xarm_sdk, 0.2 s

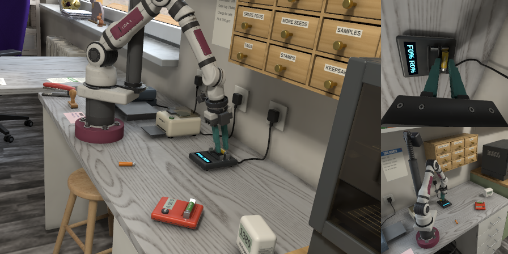R 21 445 54, -20 19 -96, -68 68 28, 18. Camera 1168 592 517, -92 -21 -33, -26 96 11
arm.set_servo_cartesian([21.2, 444.7, 54.5, 164.0, 0.0, -134.9])
arm.set_gripper_position(191)

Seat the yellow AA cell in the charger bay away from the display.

arm.set_servo_cartesian([21.2, 444.7, 58.5, 163.9, -0.1, -134.9])
